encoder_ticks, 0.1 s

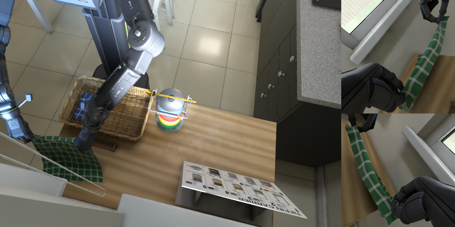R joints 52 14 -54 64 43 -53 6, 651 -38 159, 4 3 -100, 84 53 5, 0, tips 13 38 102, 19 46 104, 5 46 104, -8 36 47, -18 35 43. L joints 89 38 -123 77 75 -20 30, 635 196 166, 4 -2 -100, -90 43 -4, 0, tips 13 -34 102, 19 -46 105, 5 -46 103, -8 -36 47, -18 -35 43. Torso joints 782. Base. Camera 837 546 1069, -42 -5 -91, -22 97 4
2638,2211,1434,2781,2536,1446,2113,0,13,38,102,19,46,104,5,46,104,-8,36,47,-18,35,43,3062,2476,654,2922,2905,1816,2392,0,13,-34,102,19,-46,105,5,-46,103,-8,-36,47,-18,-35,43,782,0,0,2048

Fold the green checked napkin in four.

2638,2210,1435,2779,2536,1446,2112,0,14,40,101,19,44,104,4,45,103,-8,35,48,-18,35,43,3063,2476,653,2922,2907,1817,2390,0,13,-38,101,19,-44,104,5,-45,103,-8,-36,47,-18,-35,44,807,0,0,2048
